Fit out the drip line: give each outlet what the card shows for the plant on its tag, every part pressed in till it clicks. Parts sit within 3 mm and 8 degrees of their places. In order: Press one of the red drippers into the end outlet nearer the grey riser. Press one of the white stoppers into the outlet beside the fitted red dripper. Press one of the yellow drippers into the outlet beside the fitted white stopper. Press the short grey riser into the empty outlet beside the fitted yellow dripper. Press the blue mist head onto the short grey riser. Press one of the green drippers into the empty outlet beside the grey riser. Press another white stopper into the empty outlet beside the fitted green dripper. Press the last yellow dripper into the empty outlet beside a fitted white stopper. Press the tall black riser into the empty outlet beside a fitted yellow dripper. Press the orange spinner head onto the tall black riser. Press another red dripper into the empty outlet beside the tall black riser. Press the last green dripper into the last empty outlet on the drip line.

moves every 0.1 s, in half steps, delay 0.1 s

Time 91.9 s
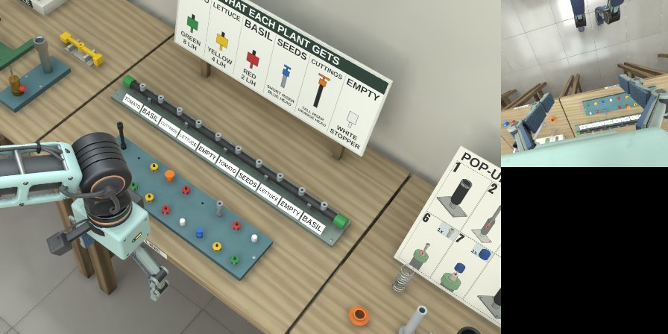C554 R463736371500600501420500560138e385646335

hold
B503500500
B512499499
B525498498
B537497498
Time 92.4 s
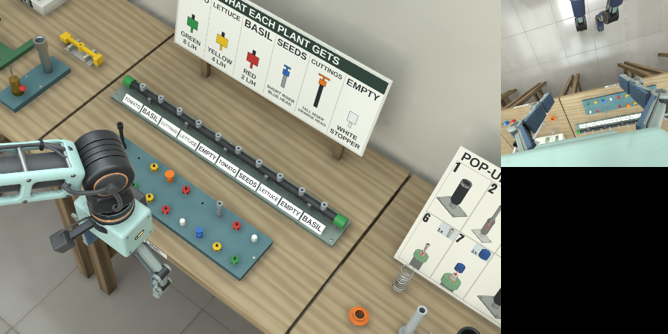C554 R465736373501600501420500560138e386646337

B547497498
B555497497
B561496496
B564495496
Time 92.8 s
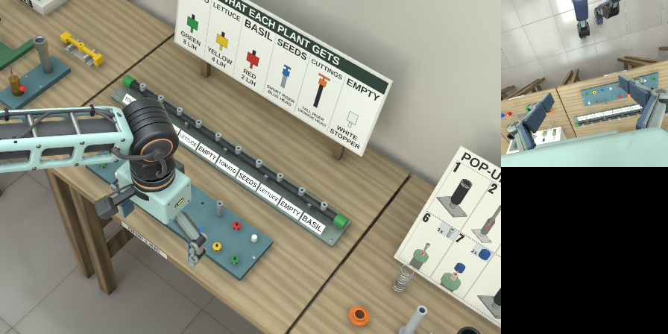C554 R479736388500600501421500561138e399646351

B564495497
B562496497
B557496497
B550497497
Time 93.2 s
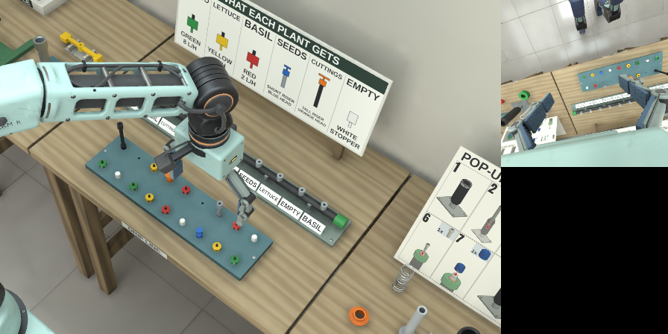C554 R498736409500600501421500562138e418646372

B542497497
B532498498
B520499499
hold
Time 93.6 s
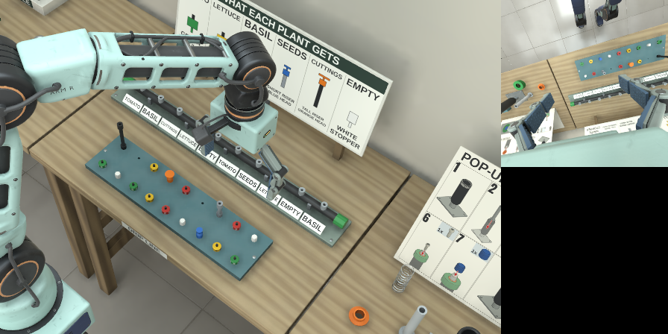C554 R510736421500600500422500562138e431646386

hold
hold
hold
hold
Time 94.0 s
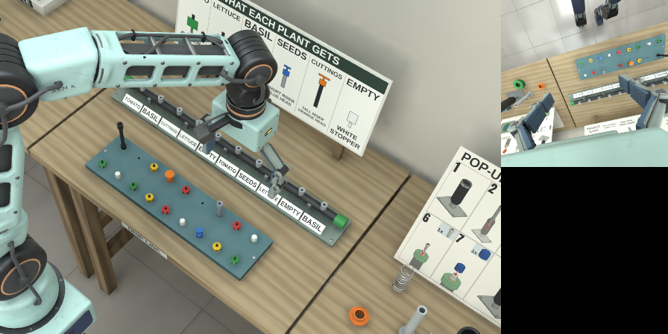C554 R510736421500600501422500562138e432646387

hold
hold
R500514508500516500460
R501530515500532500460
R501546516500538500460
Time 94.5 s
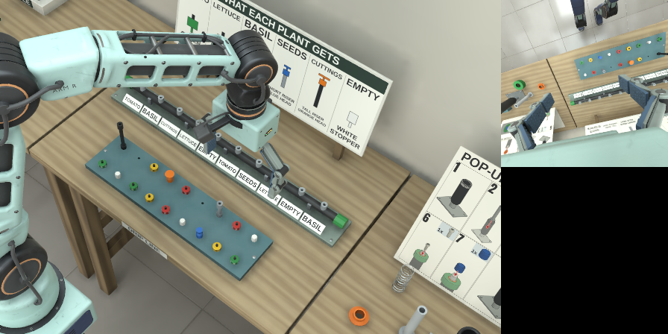C554 R510737421500600501425500566136e432646388

R501554516500538500460
R501556515500536500460
R501556515500536500460
R499556514500536500460
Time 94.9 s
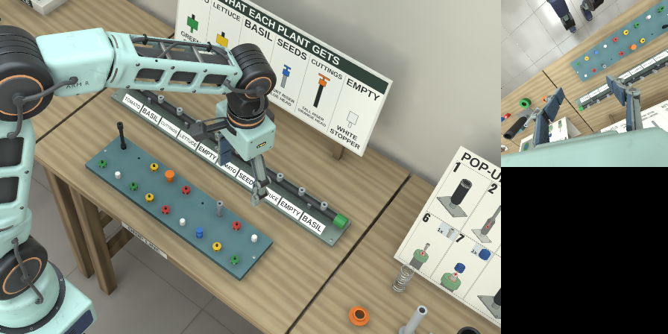C554 R511748425500600500446500584097e435647393

R499558514500538498460
R501558515500538498460
R502556513500536500472
R502556513500536500500
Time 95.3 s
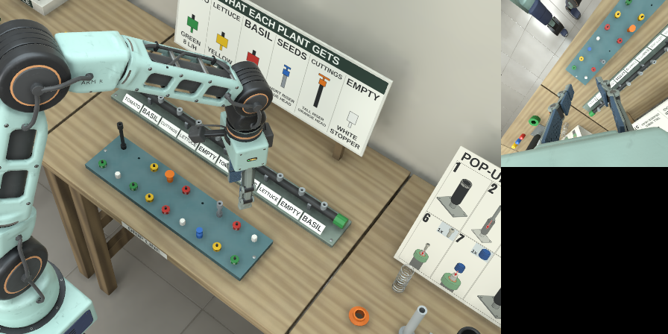C554 R511761428500600500472500596047e439650399

R501556515500536500500
R499556516500538500500
R501558515500538498500
R501556515500536498500
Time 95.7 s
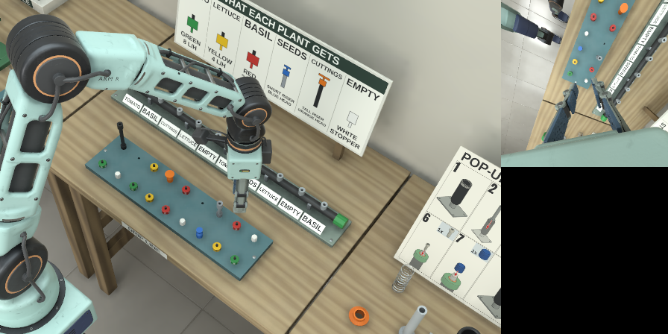C554 R511773431500600500500500600033e443654406

R501556515500536500500
R501556516500538500500
R501556516500538498500
R501556516500536498500
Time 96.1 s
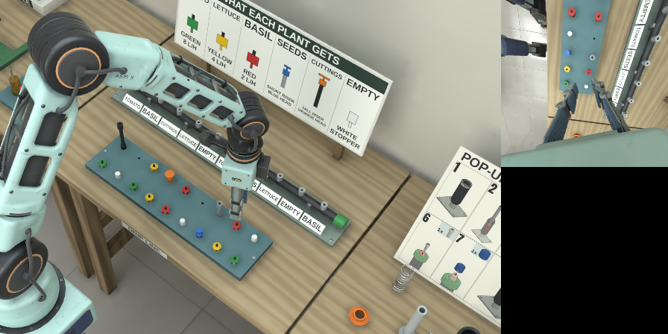C554 R511786435500600500528501596033e448659414

R501554516500536500500
R502542513500538500500
R500526508502534498500
R499514504502520498500
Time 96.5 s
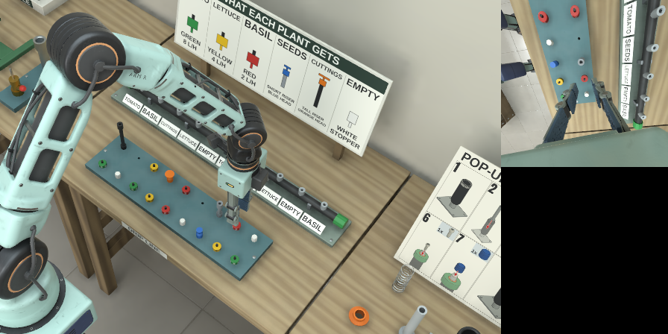C554 R512797438500600499554501584033e451666422

R500508500
R500504500
R500504500500500500500
hold
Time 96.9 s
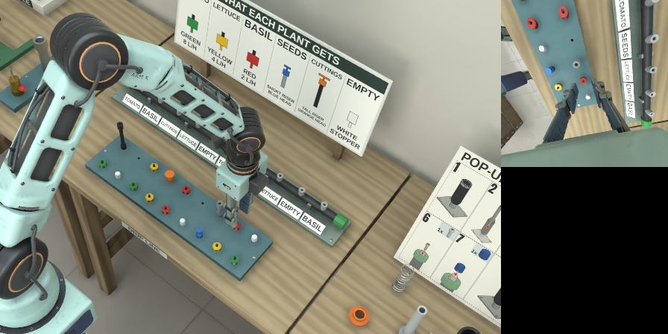C554 R512799439500600500561500579033e452667423

hold
hold
R496518497
R497536495
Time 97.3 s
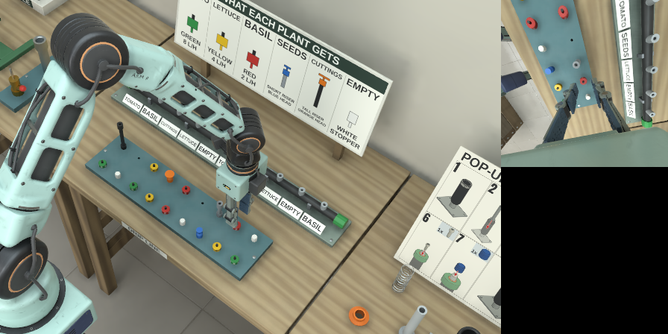C554 R512799439500600500562500579033e452667423

R498542498
R498534498
R498522500
R500514500
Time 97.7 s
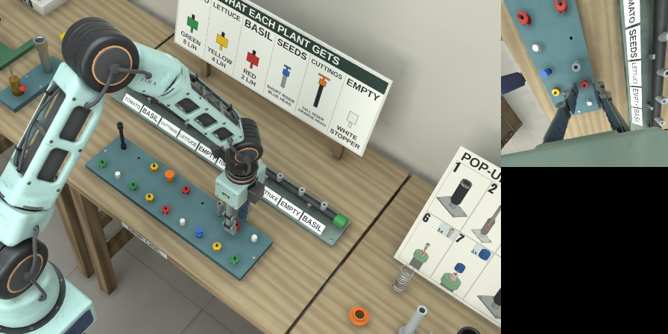C554 R511807438500600500562500579033e455671425

hold
hold
hold
R500500500500500500466
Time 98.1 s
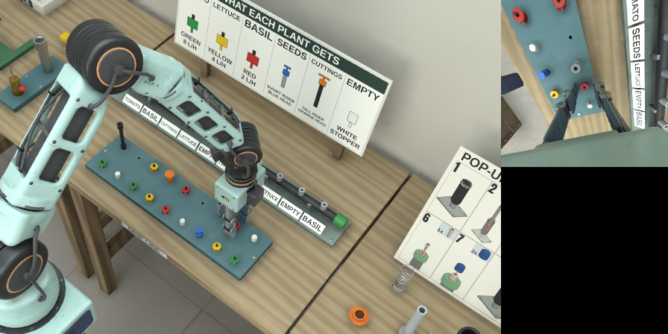C554 R511809438500600500561500579033e456672426

hold
hold
hold
hold
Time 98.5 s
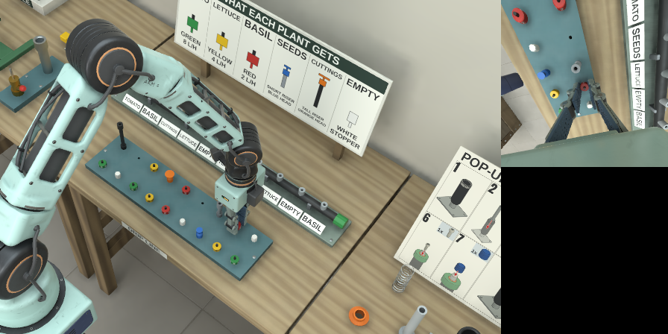C554 R511809438500600500561500579018e456672426

hold
hold
hold
R500486500
R504470501
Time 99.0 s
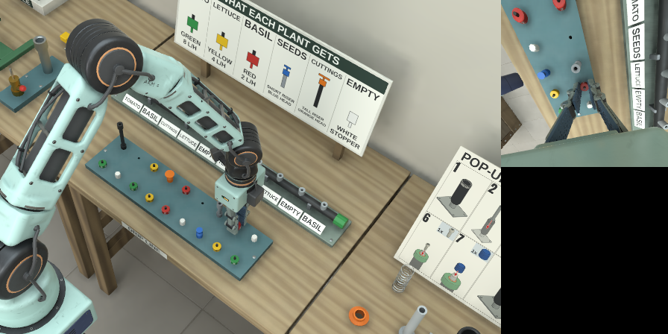C554 R511809438500600500561500579017e456672426

R526454505
R553448512
R576448517
R592450520
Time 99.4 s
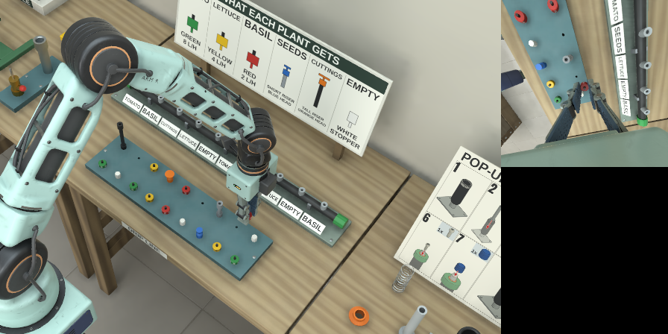C554 R519799440500600500561500579017e455670424

R599456523
R601466524
R605474524
R604480522
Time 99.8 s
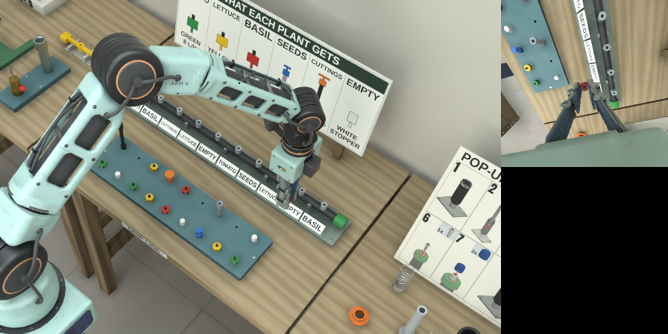C554 R541789444499600499561501579017e464677425

R588488519
R568494517
R546500513
R529504508
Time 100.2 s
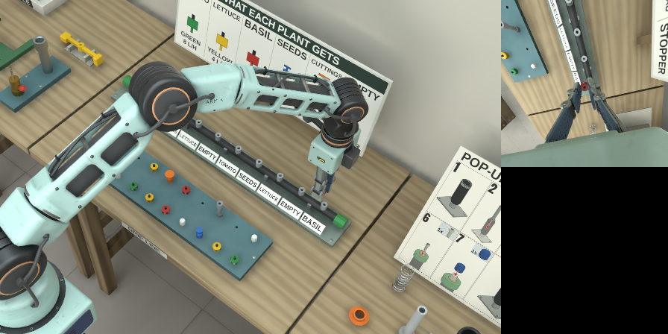C554 R558787448500600499561501579017e477691424

R514506503
R504506503
R500506502
R500506500
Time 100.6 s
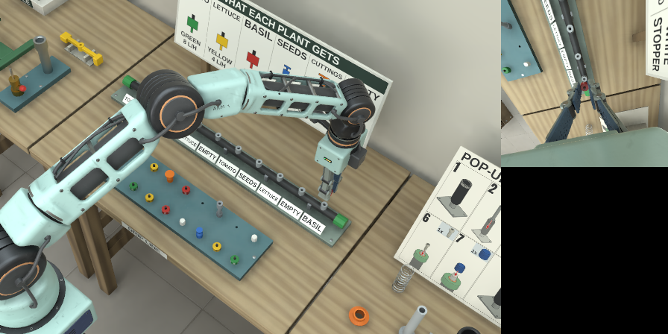C554 R561788449500600500561500579017e480695424

hold
hold
hold
R498518500
R498536498
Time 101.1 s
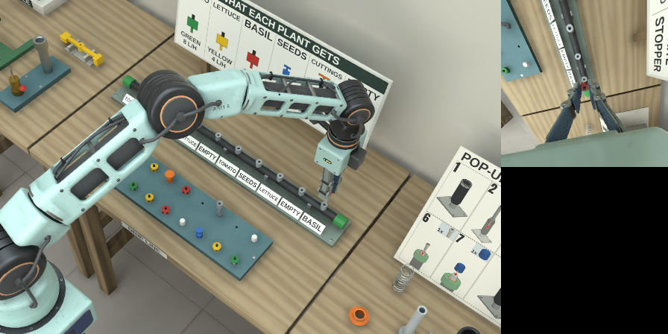C554 R561789449500600500561500579017e480695424

R498540498
R500532500
R500530500
R500530500
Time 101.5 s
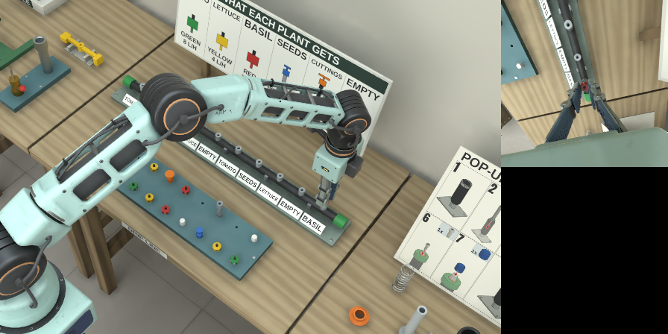C554 R560796449500600500561500579017e481698425

R500532498
R498536498
R498538498
hold
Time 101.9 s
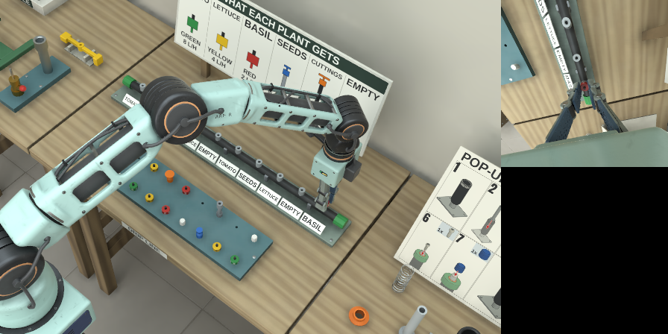C554 R561799449501600501561499579017e481700425

hold
hold
R498512500
R498498500
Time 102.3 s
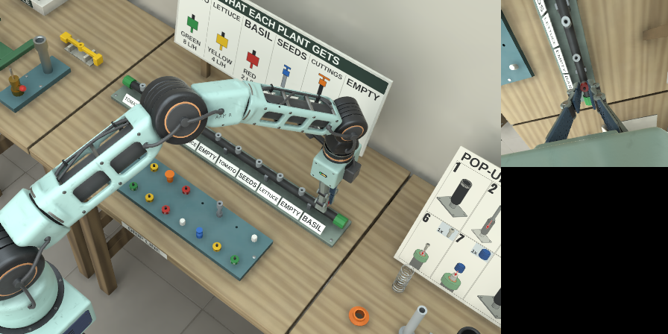C554 R561800449501600500561499579017e481700425

R498494500
hold
hold
R498494500500500502517
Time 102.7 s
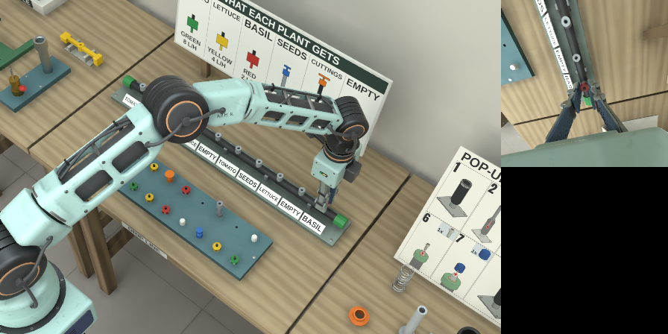C554 R561800449501600500561500579017e481700425

hold
hold
hold
R502490498
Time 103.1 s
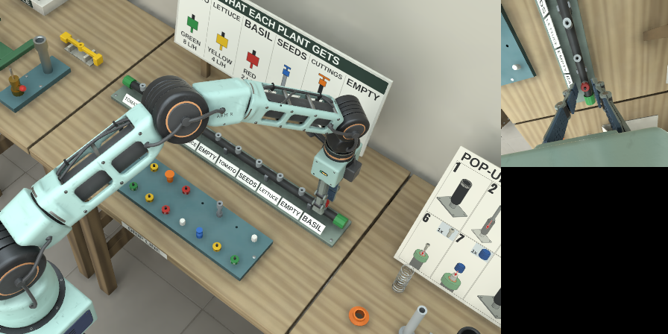C554 R560799449500600500561500579034e481700425

R502474498
R487466493e481472504
R462466485
R439478476
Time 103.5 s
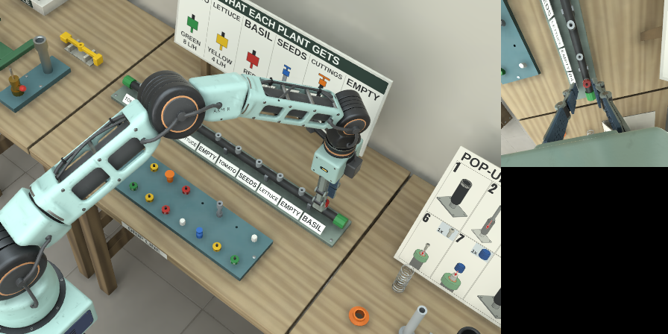C554 R558794447500600500561500579034e480697425

R429496466
R425514465
R425520465
R425524465
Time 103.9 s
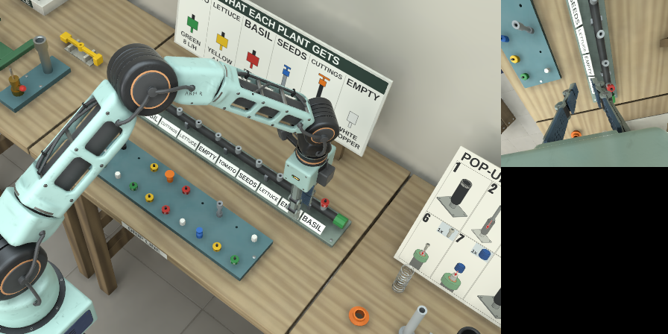C554 R543794440500600500561499579034e469682424

R425524465
R429524468
R436522471
R452518476
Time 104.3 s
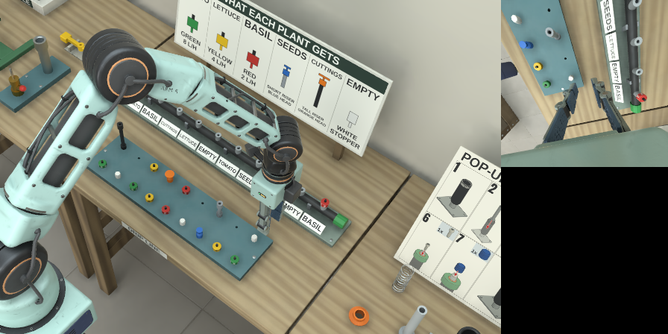C554 R527799433500600500561499579034e462673422

R469512484
R483508493
R492508498
R500506500
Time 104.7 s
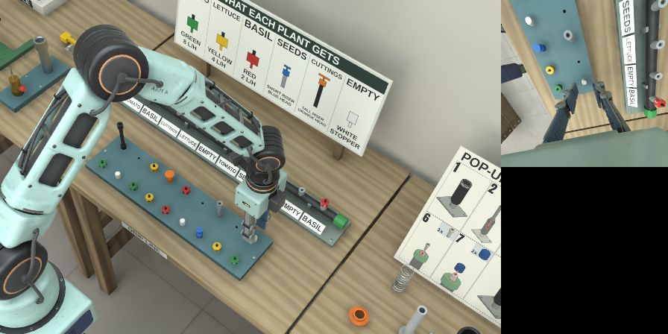C554 R521802430500600500561500579034e459671421

R502506500
hold
R500502500
hold
hold
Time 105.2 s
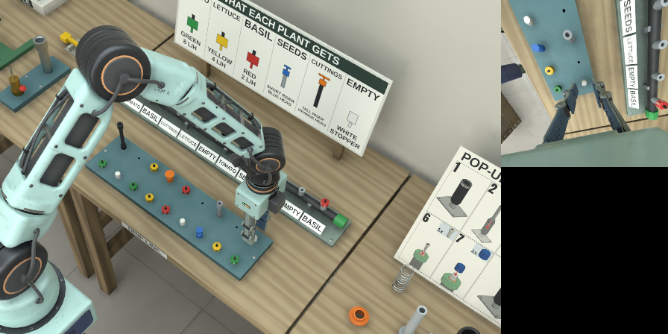C554 R521803430500600500561500579034e460671422

hold
R500514500
R498528500
R498528498
R500520498
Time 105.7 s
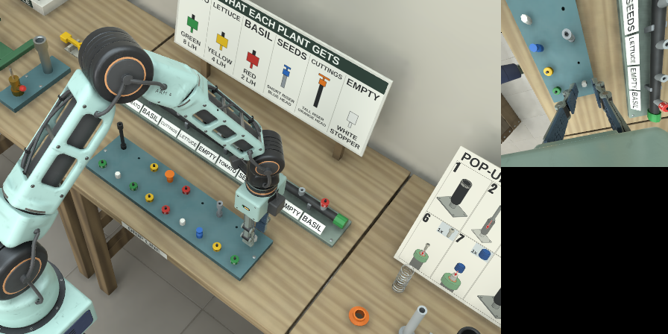C554 R521806430500600500561500579034e461673422

R500510500
R500504500
hold
R500500500500500500466
hold
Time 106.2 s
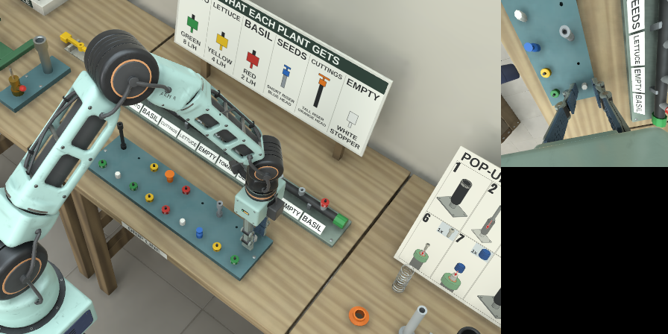C554 R521809430500600500561500579034e463674423

hold
hold
hold
hold
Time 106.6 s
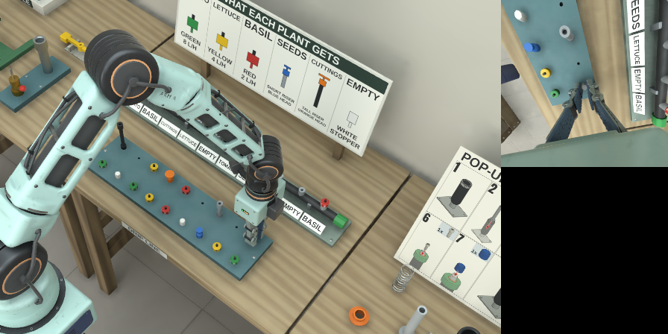C554 R521809430500600500561500579012e463674423

hold
hold
R500486500
R502470502
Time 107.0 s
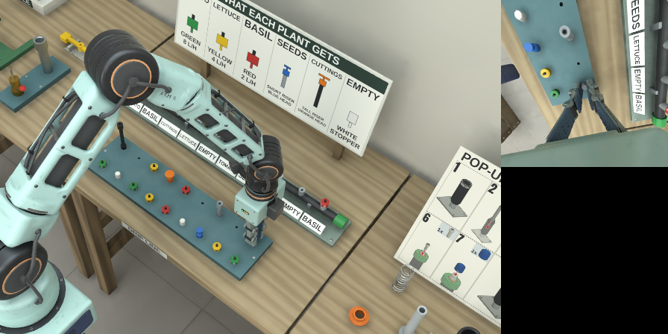C554 R521809430500600500561500579011e463674423

R515454515
R533446531
R543448543
R546454548
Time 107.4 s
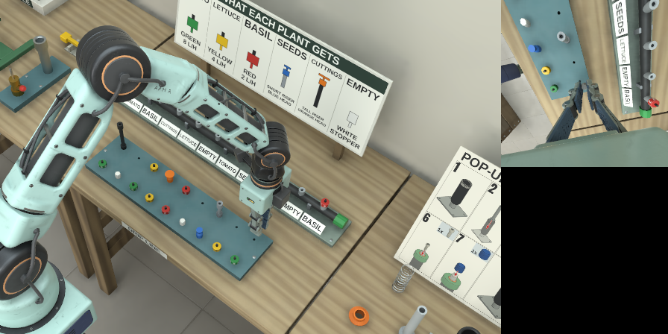C554 R525800433500600500561500579011e460672422

R549460550
R551466553
R553474555
R555480555
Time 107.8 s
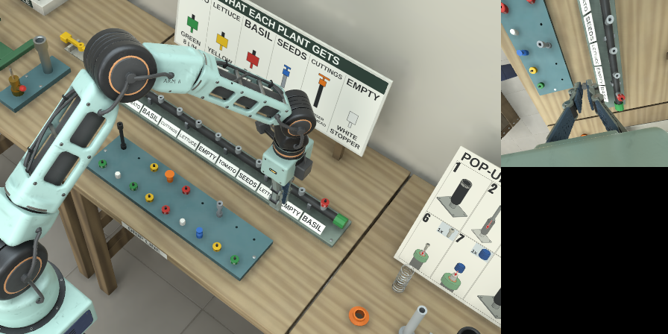C554 R535790444499600499561501579011e462676425

R551488553
R544492547
R532498533
R519504518
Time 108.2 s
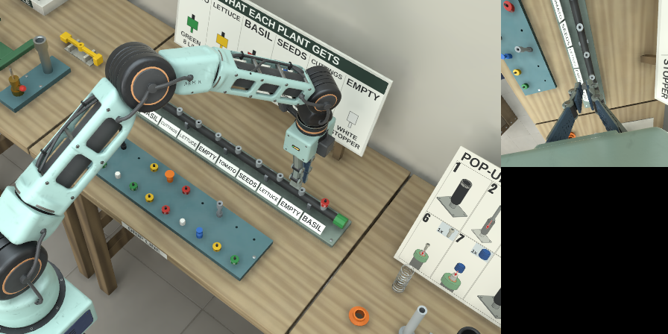C554 R546787456499600499561501579011e469686429

R509506508
R504506503
R502506500
R500506500
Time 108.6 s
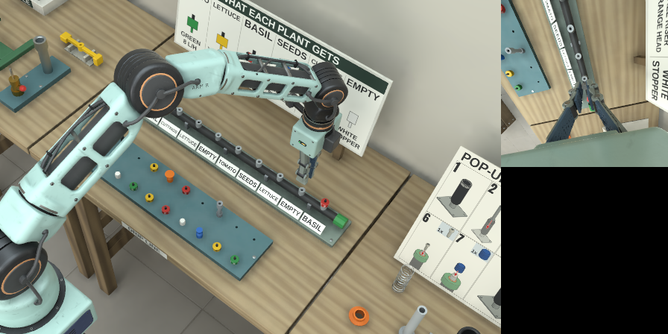C554 R548788458500600500561500579011e471689429

hold
hold
hold
R498518500
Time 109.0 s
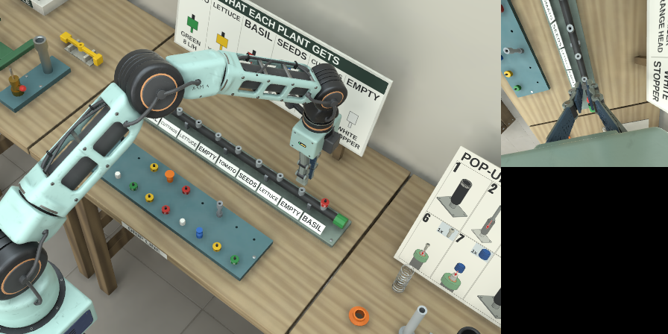C554 R548789458500600500561500579011e471690429

R498536500
R498542500
R498534500
R500528500
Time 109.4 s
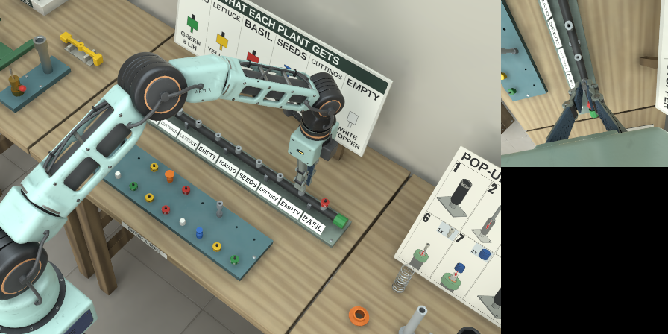C554 R548796458500600500561500579011e472692430

R500530500
R498534500
R498536500
R498538500
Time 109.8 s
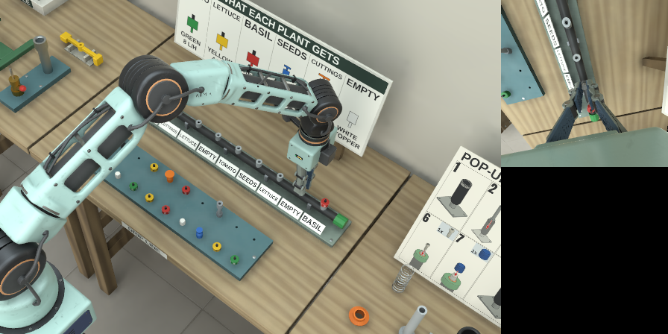C554 R548799458501600500561499579011e473694431

hold
hold
R498514500
R498498500
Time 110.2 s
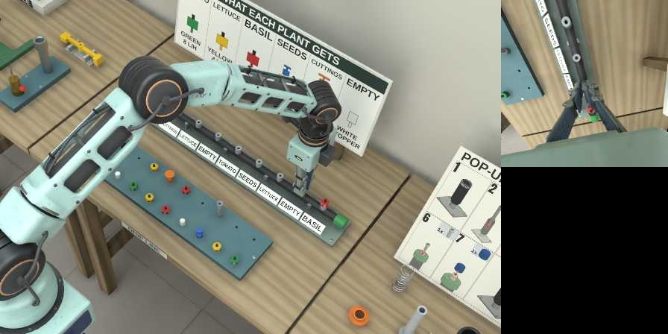C554 R548800458501600500561499579011e473695431

R498494500
hold
hold
R498494500500500500522
hold
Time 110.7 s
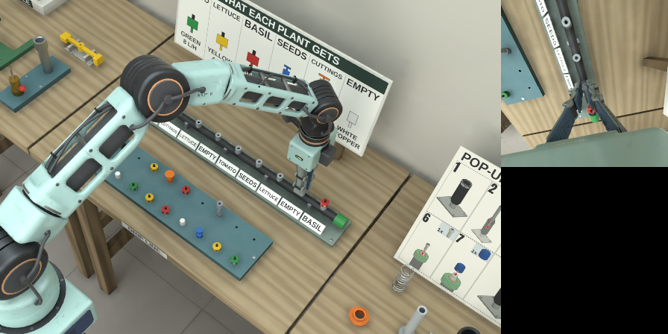C554 R548800458500600500561500579011e473694431

hold
hold
hold
hold
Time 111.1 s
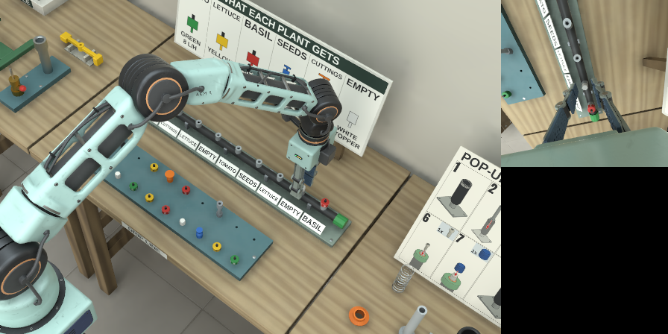C554 R548799458500600500561500579034e473693431

R500492500
R500476500
R484466489
R457468469e460446496
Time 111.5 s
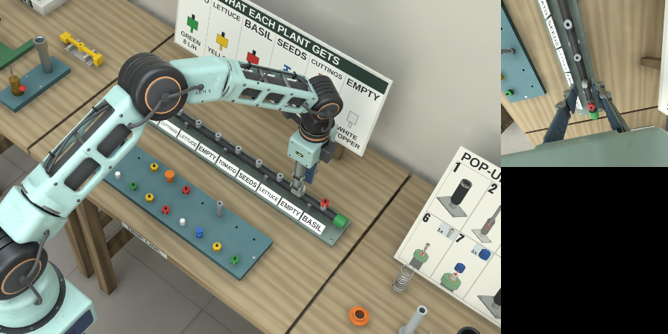C554 R548796458500600500561500579034e472692430

R435480455e449434492
R426494449
R425504445
R425510445
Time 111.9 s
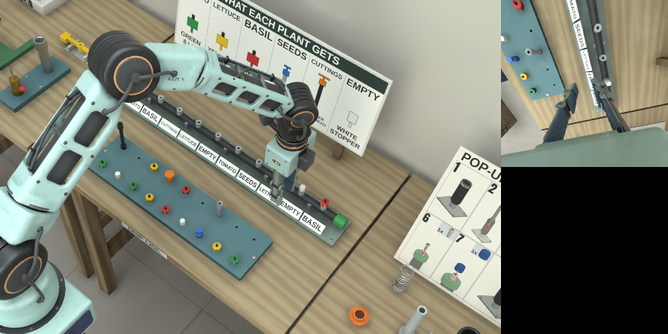C554 R534793448501600501561499579034e463679428

R425514447
R425516447
R427516447
R429518448
